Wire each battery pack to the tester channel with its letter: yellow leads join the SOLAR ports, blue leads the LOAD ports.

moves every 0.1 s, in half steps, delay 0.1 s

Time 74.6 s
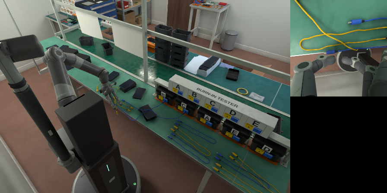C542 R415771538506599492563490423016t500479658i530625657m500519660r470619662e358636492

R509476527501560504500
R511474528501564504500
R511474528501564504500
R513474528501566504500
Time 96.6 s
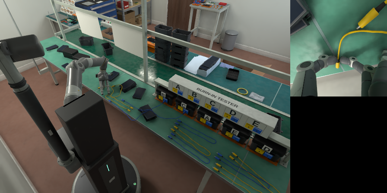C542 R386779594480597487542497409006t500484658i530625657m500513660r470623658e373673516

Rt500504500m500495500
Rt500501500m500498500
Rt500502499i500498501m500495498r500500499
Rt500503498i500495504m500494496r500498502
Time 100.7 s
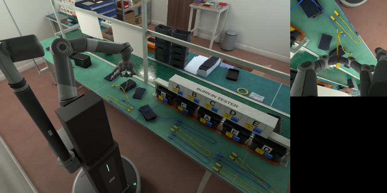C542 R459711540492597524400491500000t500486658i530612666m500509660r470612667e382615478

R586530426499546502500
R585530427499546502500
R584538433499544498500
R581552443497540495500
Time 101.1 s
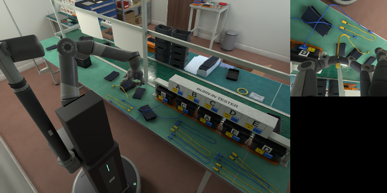C542 R479718523499596526407489536000t500486658i530612666m500509660r470612667e390617482

R574574464496530493500
R564592484495520488500
R554602498493512486500
R546606506494506484500
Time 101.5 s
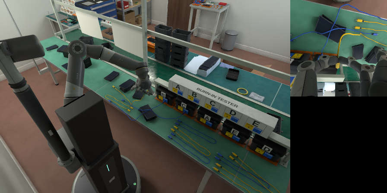C542 R496734515510597523418495557000t500486658i530612666m500509660r470612667e399627492

R546606512494506484500
R545602516495504488500
R539590523496502493500e530574543
R530572529499500496500
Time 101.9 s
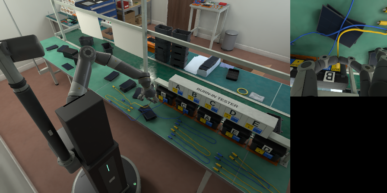C542 R507757516520596517422505562000t500486658i530612666m500509660r470612667e407642504

R518546525
R509524515
hold
R499502504i500498502r500498501
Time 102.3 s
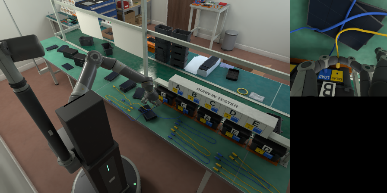C542 R512768520521596517422507562000t500486658i530612666m500509660r470612667e412652508

Ri500496503r500495503
Ri500494504r500493504
Ri500493504r500494504
Ri500494503r500495503
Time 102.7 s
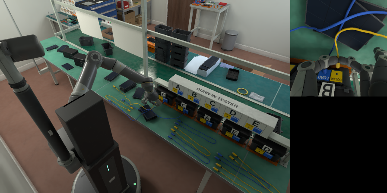C542 R512769521522596517422507562000t500486658i530608669m500509660r470607669e412652508

hold
hold
hold
R510494511498500499500
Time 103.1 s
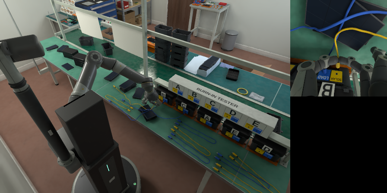C542 R512768521522596517422507562000t500486658i530603672m500509660r470603672e412652508

R519492522498500501500
R522492525498500501500i500499501r500499501
R521492522498500501500
R514498518
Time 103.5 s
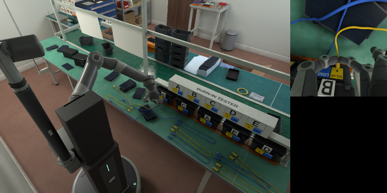C542 R515767525521597516422507562000t500486658i530602672m500509660r470603672e414654509

R509506513
R508508510
R508506508
R506502508
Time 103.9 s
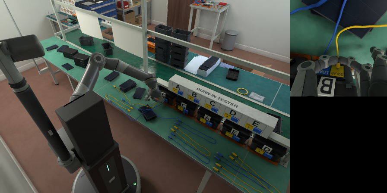C542 R518768528521597515422507562000t500486658i530602673m500509660r470602673e416657510

R504498507
R500496506
R499496510t500504498i500499501m500494496r500498501
R503498513i500498501m500493496
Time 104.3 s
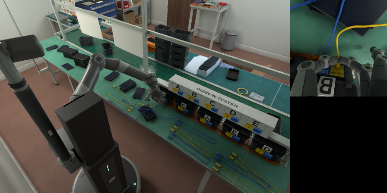C542 R519768529521597515422507562000t500486658i530602673m500509660r470602673e416657510

R507498514m500492496r500497501
R510496515t500505497m500492496
R512496518t500506497m500491495
R512496518t500506496r500501500
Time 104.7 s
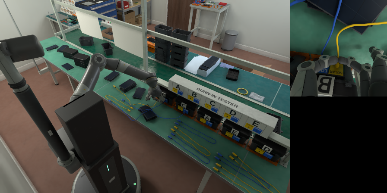C542 R519768531521597515422507562000t500486658i530600674m500508660r470599674e417658510

R510496517t500507496i500499500m500489494
Ri500498501r500499501
Ri500497501r500497501
hold
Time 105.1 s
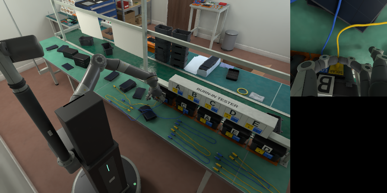C542 R520768531520597514422507562000t500486658i530598674m500508660r470599675e418659510

Ri500497501r500497501
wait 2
R504496507
R498498499
R496498499t500504497i500507497m500494496r500507497
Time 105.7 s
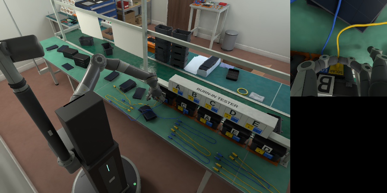C542 R520768531521597515422507562000t500486658i530595675m500508660r470596676e417658510

Rt500498498i500516492m500503498r500520489
Rt500494500i500522487m500510500r500519489
Rt500494500m500511501r500516489
Ri500514489r500512490
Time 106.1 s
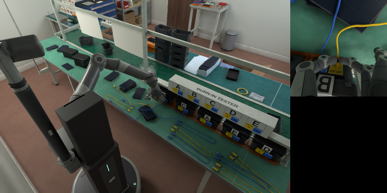C542 R519768531521597515422507562007t500483658i530613666m500513659r470614666e417658510

R501500498i500509492r500509492
Ri500506495m500501500
hold
hold
hold
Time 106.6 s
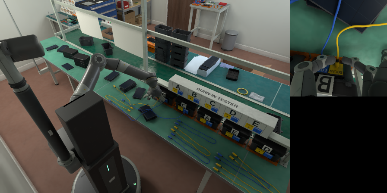C542 R519768531521597515422507562016t500479658i530625657m500519660r470624657e417658510

R489494487
R476488473
R463474461
R450464454499504502500
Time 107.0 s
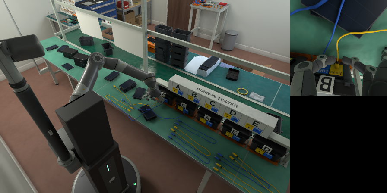C542 R516766527521597515422507562016t500479658i530625657m500519660r470624657e415655509

R430456461501520504500
R408452473503538505500
R394462486505552505500
R388478493507560506500
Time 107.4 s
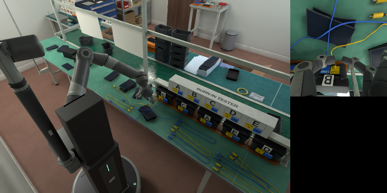C542 R499756519522597514436504576016t500479658i530625657m500519660r470624657e400644505

R387490497507562506500e388488485
R387498497507562506500e389496481
R387508497507560504500e393502476
R391516496510558503500
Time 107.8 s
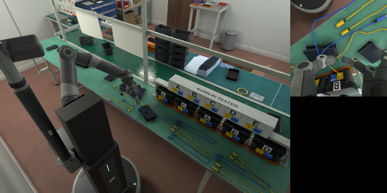C542 R474754518523597509478496597016t500479658i530625657m500519660r470624657e375639501

R406520496508552502500
R426520497506542502500
R452516500504526501500
R473510499502514501500
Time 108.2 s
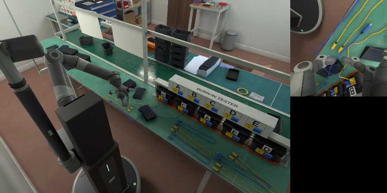C542 R455758517526596506514490599016t500479658i530625657m500519660r470624657e355641495

hold
hold
hold
R500500500
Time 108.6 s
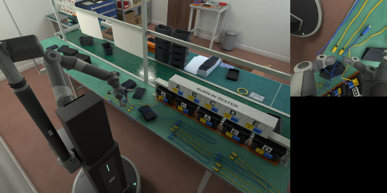C542 R453759517526596506518489598016t500479658i530625657m500519660r470624657e352642494

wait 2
R500520500
R500542500500498500500
R502562501500496500500
R502572501499496502500
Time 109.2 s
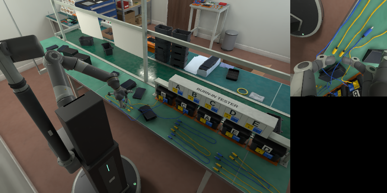C542 R453764517526596506517490598016t500479658i530625657m500519660r470624657e354644496

R502560501500496500500
R500542500
R499526498
R500516500e502512509
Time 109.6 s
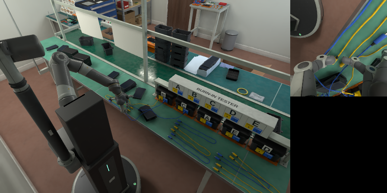C542 R453777517526596506515490598016t500479658i530625657m500519660r470624657e358650502

Re499508504
R499504502
hold
hold
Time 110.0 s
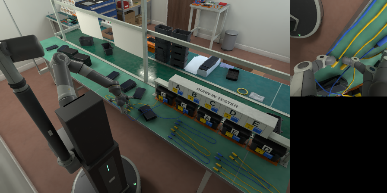C542 R453779517525597506515490598016t500480657i530625657m500519660r470624657e358651503

Rt500504501m500495500
hold
Rt500504501m500495500
Rt500504501m500495500
Rm500495500
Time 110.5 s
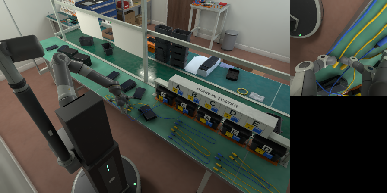C542 R453779517525597506515490598008t500482657i530625657m500514660r470624657e358651503

Rt500503501m500495500
Rt500504501m500495500
Rt500504500m500494499
R501500504t500499500m500494499
